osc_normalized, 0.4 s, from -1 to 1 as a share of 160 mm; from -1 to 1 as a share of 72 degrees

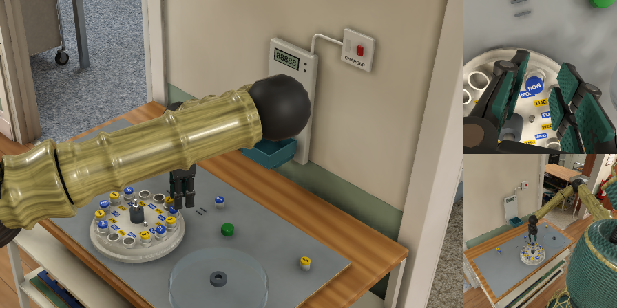R 659 -146 115, 0 1 -100, -62 -79 0, 34. Base. Camera -396 -1066 1243, 66 48 -58, 60 -80 2

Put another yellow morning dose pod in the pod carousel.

[0.131, -0.691, -0.069, -0.004, 0.004, -0.048, 0.39, 0.000, 0.000, 0.000]
